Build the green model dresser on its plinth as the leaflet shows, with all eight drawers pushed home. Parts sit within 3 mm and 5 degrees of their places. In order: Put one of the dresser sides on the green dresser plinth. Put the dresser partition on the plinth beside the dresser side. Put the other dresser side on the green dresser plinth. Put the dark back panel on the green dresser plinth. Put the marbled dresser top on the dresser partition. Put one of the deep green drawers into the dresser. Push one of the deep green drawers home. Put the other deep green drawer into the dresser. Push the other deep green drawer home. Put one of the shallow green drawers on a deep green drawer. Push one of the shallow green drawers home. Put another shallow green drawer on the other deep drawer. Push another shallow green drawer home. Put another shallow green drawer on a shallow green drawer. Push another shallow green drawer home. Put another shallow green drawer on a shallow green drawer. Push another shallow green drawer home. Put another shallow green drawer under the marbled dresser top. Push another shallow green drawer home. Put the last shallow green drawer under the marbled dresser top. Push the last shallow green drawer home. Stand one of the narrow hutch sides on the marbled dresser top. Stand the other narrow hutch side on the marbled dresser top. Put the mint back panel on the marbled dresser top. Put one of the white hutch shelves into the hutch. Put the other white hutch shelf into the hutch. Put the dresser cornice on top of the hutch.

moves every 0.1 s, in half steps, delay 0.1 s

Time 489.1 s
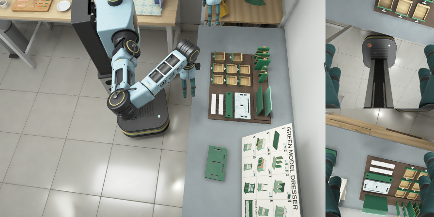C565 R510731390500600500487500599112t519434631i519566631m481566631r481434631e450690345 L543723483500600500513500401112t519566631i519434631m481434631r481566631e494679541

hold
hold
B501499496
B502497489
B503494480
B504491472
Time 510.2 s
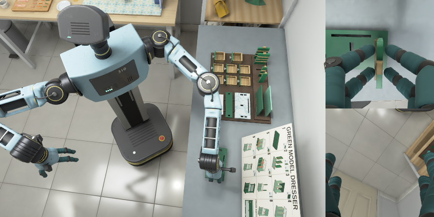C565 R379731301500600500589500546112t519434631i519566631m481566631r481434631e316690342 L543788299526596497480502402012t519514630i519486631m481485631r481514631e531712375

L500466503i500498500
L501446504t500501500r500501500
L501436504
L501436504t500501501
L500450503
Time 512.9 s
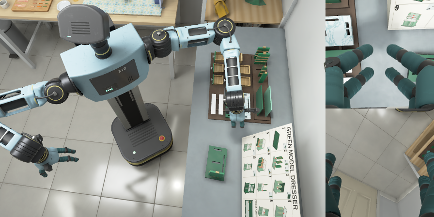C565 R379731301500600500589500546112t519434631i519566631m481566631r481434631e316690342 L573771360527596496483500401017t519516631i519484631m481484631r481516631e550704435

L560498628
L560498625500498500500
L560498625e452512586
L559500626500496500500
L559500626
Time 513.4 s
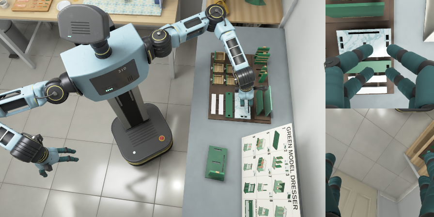C565 R379731301500600500589500546112t519434631i519566631m481566631r481434631e316690342 L586771387527596496484500401017t519516631i519484631m481484631r481516631e542705456

L559500626
L560498625502498499500
L560498625e460506545
L559498626500498497500e465512536
Re500498500 L559498626
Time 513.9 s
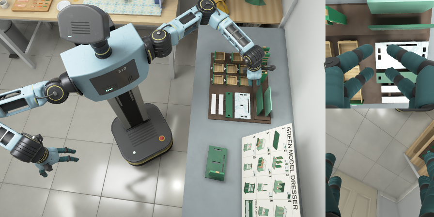C565 R379731301500600500589500546112t519434631i519566631m481566631r481434631e316691341 L599771413526596496485500401017t519516631i519484631m481484631r481516631e533707469

L557500625499496498500
L559500624
L559498624
L559498624502498499500
L559498624
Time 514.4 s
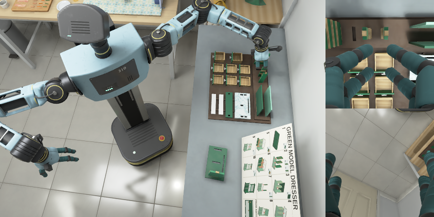C565 R379731301500600500589500546112t519434631i519566631m481566631r481434631e316690341 L612771439527596496487499401017t519516631i519484631m481484631r481516631e529709473

L559498624502498499500
L556500618
L543512590e525510471
L527524556e519512476
L511522525
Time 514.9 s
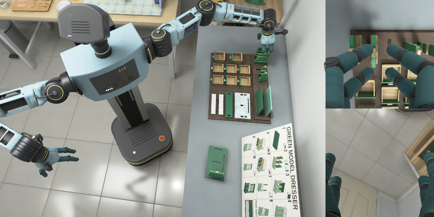C565 R379731301500600500589500546112t519434631i519566631m481566631r481434631e316690341 L624772463526596496488499401017t519516631i519484631m481484631r481516631e533709469

L504512507
L500502500502498499500
hold
hold
hold
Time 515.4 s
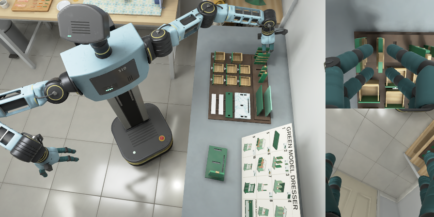C565 R379731301500600500589500546112t519434631i519566631m481566631r481434631e316691341 L625775465527596497489500401017t519516631i519484631m481484631r481516631e534710467

L498498501
L498502501
L497516500
L496534498499500498500
L496546498
L497548500
L497544500
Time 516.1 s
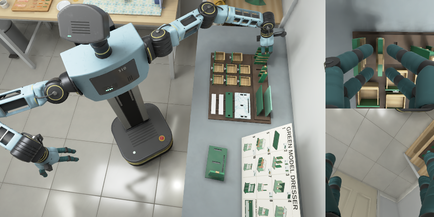C565 R379731301500600500589500546112t519434631i519566631m481566631r481434631e316691341 L625780465527596497489500401017t519516631i519484631m481484631r481516631e535711467

L498538501
L498524501
hold
L497502500
hold
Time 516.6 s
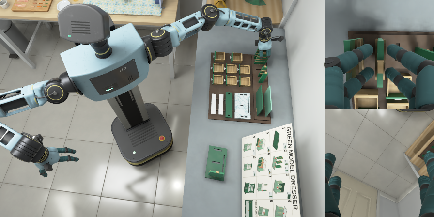C565 R379731301500600500589500546112t519434631i519566631m481566631r481434631e316691341 L625787465528596497489500401017t519516631i519484631m481484631r481516631e536712465

hold
L498498501
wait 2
Lt500494500i500504500m500505500r500496500
hold
Lt500494499i500504500r500496500
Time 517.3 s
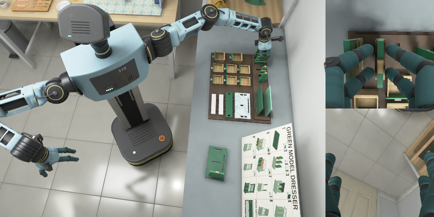C565 R379731301500600500589500546112t519434631i519566631m481566631r481434631e316691341 L625787465528596496489500401012t519514631i519485631m481486631r481515631e536712465

Lt500494499i500504500m500505500r500496500
Lt500495500i500504500m500505500r500496500
Lt500501500i500499500m500502500r500496500
Lt500497498i500505498m500505498r500496498
Lt500491495i500514493m500514493r500488494
Lt500485493i500522489m500522488r500480489
Lt500485493i500523488m500523487r500478488
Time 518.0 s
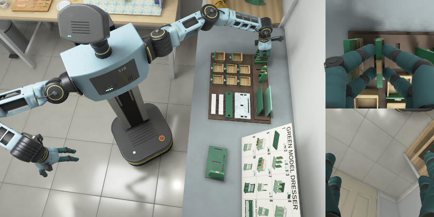C565 R379731301500600500589500546112t519434631i519566631m481566631r481434631e316691341 L625787465528596496489500401003t519508630i519489630m481490631r481510631e536712465

L497488500
L496468498
L491438489
L483408475e472484535
L477386461502502499500e467480539
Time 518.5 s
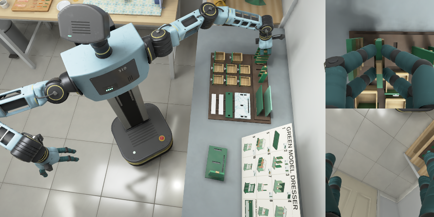C565 R379731301500600500589500546112t519434631i519566631m481566631r481434631e316691341 L624781464528596496489499401002t519508630i519490630m481491630r481509630e535711466

L472374453e471484533
L465378441
L457392426
L450416408
L443442394500502503500
